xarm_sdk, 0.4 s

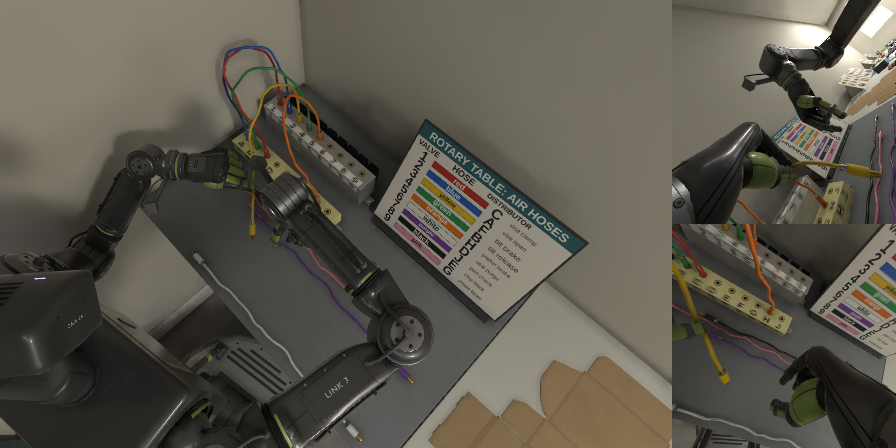R 408 -23 181, -48 21 -85, 80 -28 -53, 12, tips 15 28 125, 15 66 126, 6 44 74, -10 40 66, -22 39 59. L 461 112 204, 45 -61 -65, -21 64 -74, 0, tips 16 -38 126, 16 -54 126, 6 -45 63, -10 -43 56, -22 -42 51. Base. Camera 178 -307 1034, 35 23 -91, 57 -82 1
right.set_servo_cartesian([408.0, -22.9, 181.1, -148.3, -2.0, 69.5])
right.set_gripper_position(108)
right.move_thumb(14.7, 27.5, 124.8)
right.move_index(15.5, 65.8, 125.6)
right.move_middle(6.3, 43.7, 74.5)
right.move_ring(-10.0, 39.7, 66.5)
right.move_little(-21.7, 38.8, 59.5)
left.set_servo_cartesian([461.1, 112.3, 204.4, -131.1, 9.2, -151.4])
left.set_gripper_position(0)
left.move_thumb(15.7, -37.9, 126.3)
left.move_index(16.2, -53.8, 126.2)
left.move_middle(6.4, -45.0, 62.9)
left.move_ring(-10.1, -43.2, 55.7)
left.move_little(-21.9, -41.8, 51.0)
base.move(0.0, 0.0, 0.0)

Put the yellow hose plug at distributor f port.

right.set_servo_cartesian([403.2, -18.6, 182.4, -146.9, -1.1, 70.9])
right.set_gripper_position(106)
right.move_thumb(14.7, 27.6, 124.8)
right.move_index(15.7, 65.2, 126.1)
right.move_middle(6.3, 43.7, 73.6)
right.move_little(-21.5, 38.8, 59.5)
left.set_servo_cartesian([462.2, 88.1, 216.6, -123.1, 17.5, -161.7])
left.set_gripper_position(5)
left.move_thumb(17.0, -62.6, 117.5)
left.move_index(20.9, -30.3, 116.6)
left.move_middle(6.4, -45.0, 62.8)
left.move_ring(-10.2, -43.5, 55.6)
left.move_little(-21.4, -41.6, 51.4)
base.move(0.0, 0.1, 0.0)
